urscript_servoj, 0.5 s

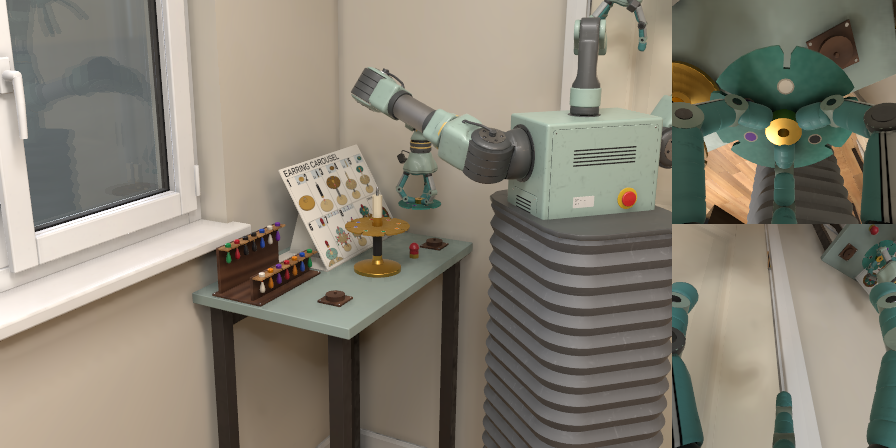R joints 2 146 75 101 -79 131 155, 206 -161 616, 42 0 -91, 65 70 30, 142, tips 0 -82 147, 71 41 147, -71 41 147. L joints 114 30 -128 95 -91 77 -12, 527 192 146, 0 1 -100, 73 -69 -1, 23, tips 0 19 131, 17 -9 131, -17 -9 131. Torso joints 394. Base. Camera -1546 959 729, 93 -24 -28, -25 -97 -2
servoj([0.0416, 2.5481, 1.3083, 1.7634, -1.3860, 2.2943, 2.7035]) # right
rq_move(0) # right
set_thumb([0.000, -0.082, 0.147]) # right
set_index([0.071, 0.041, 0.147]) # right
set_middle([-0.071, 0.041, 0.147]) # right
servoj([1.9866, 0.5222, -2.2296, 1.6510, -1.5929, 1.3375, -0.2031]) # left
rq_move(214) # left
set_thumb([0.000, 0.019, 0.131]) # left
set_index([0.017, -0.009, 0.131]) # left
set_middle([-0.017, -0.009, 0.131]) # left
set_torso([0.394])
set_base([0.000, 0.000, 0.0000])

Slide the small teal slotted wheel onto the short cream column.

servoj([0.0428, 2.5514, 1.3047, 1.7552, -1.3900, 2.3000, 2.6941]) # right
servoj([2.2561, 0.8013, -2.2315, 1.8502, -1.6438, 1.6155, -0.3757]) # left
rq_move(241) # left
set_thumb([0.000, 0.013, 0.126]) # left
set_index([0.006, -0.004, 0.124]) # left
set_middle([-0.007, -0.003, 0.124]) # left
set_torso([0.392])
set_base([0.000, 0.000, 0.0003])
